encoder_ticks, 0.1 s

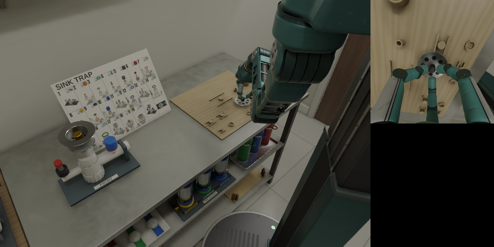R joints 82 26 84 20 -75 150, 189 -488 53, 0 0 -100, -63 78 0, 21, tips 0 -19 153, 16 10 153, -16 9 152. Torso joints 685. Base. Camera 171 529 783, 21 -70 -68, -96 -27 -2
2978,2342,3005,2276,1193,3758,21,0,-19,153,16,10,153,-16,9,152,685,0,0,2048

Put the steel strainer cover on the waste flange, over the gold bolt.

2976,2339,2991,2274,1210,3754,22,0,-19,153,17,9,153,-17,10,153,685,0,0,2048
